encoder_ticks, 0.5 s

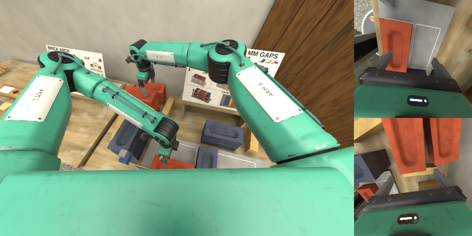R joints 93 -12 -106 50 -76 79 -15, 665 155 261, 0 1 -100, 96 -27 0, 110. L joints 90 17 -116 132 72 -72 11, 315 35 173, 0 0 -100, 96 -29 0, 110. Torso joints 658. Base. Head -1 56. Camera 128 0 737, 56 -1 -83, -1 -100 0
3111,1917,840,2612,1181,2947,1878,110,3069,2242,731,3551,2864,1233,2175,110,658,0,0,2048,2039,2684

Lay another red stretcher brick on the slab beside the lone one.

3116,1935,835,2627,1186,2943,1879,110,3157,2420,734,3502,2974,1256,1914,110,661,0,0,2048,2039,2684
